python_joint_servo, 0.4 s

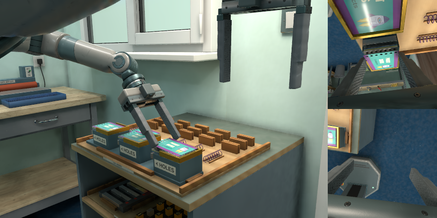R joints 120 46 -107 114 -69 87 -115, 529 -233 290, 0 0 -100, 0 -100 0, 128. L joints 89 43 -106 110 108 -38 143, 560 50 100, 0 -67 -74, 100 0 0, 74. Torso joints 709. Base. Camera 42 -500 360, 67 71 -23, 72 -69 -3
right.servo_j([2.101, 0.798, -1.867, 1.992, -1.203, 1.513, -2.012])
right.gripper.move(0.128)
left.servo_j([1.545, 0.755, -1.842, 1.919, 1.878, -0.658, 2.499])
left.gripper.move(0.074)
torso.move(0.709)
base.move(0.000, 0.000, 0.000)

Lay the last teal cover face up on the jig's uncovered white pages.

left.servo_j([1.540, 0.743, -1.847, 1.916, 1.865, -0.647, 2.511])
left.gripper.move(0.072)
